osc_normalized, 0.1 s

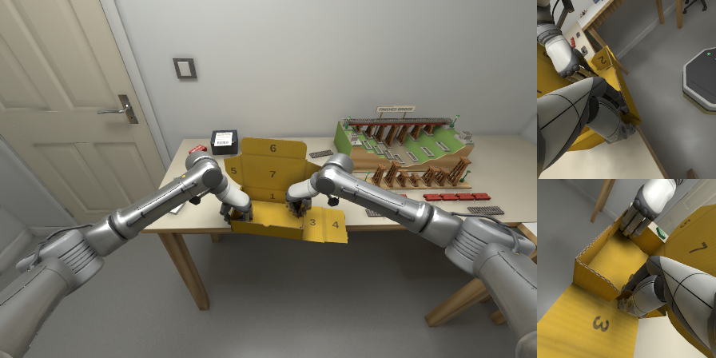R 650 -118 868, 5 -9 -99, 24 97 -7, 0, tips 17 39 135, 23 53 134, 6 52 134, -11 50 130. L 606 96 880, 2 16 -99, 9 98 16, 13, tips 16 -34 133, 24 -63 133, 7 -64 131, -11 -65 129. Base. Camera 138 -2 1480, 75 -2 -66, -2 -100 0

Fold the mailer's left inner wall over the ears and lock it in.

[0.000, 0.000, 0.000, 0.000, 0.000, 0.000, 1.00, 0.000, 0.000, 0.000, 0.000, 0.000, 0.000, 0.000, 0.000, 0.000, 0.000, 0.000, 0.000, -0.002, -0.006, 0.004, -0.017, 0.008, 0.006, 0.57, -0.004, 0.028, 0.004, 0.000, -0.031, 0.007, 0.000, -0.030, 0.010, 0.000, -0.017, 0.003, 0.000, 0.000, 0.000]
